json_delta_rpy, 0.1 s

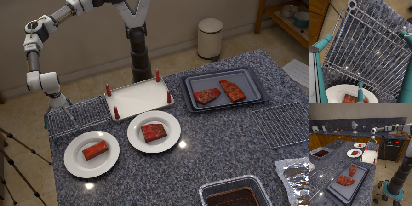R 575 -472 19, 1 -6 -100, -21 98 -6, 175, tips 0 -97 198, 100 57 187, -99 57 188. Base. Camera 1707 -80 1258, -68 6 -73, 16 98 -7

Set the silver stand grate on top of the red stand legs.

{"arm": {"position": {"x": 0.4, "y": 0.0, "z": 18.4}}}
